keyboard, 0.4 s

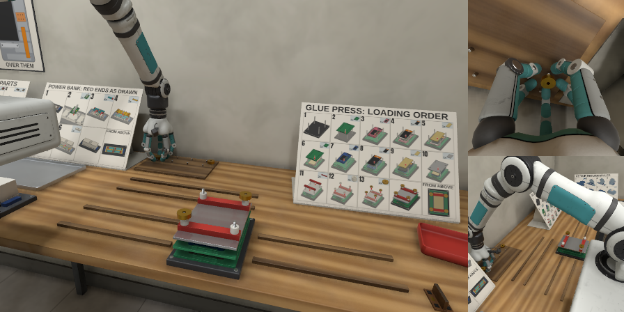R -270 337 962, -3 100 1, -70 -3 72, 37, tips 0 -26 146, 25 -8 147, 16 21 147, -16 22 147, -25 -8 146. Base. Camera 361, 1 32 95, 100 -4 0

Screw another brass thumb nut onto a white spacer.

> d3 f1 s3 k1 l1 x1
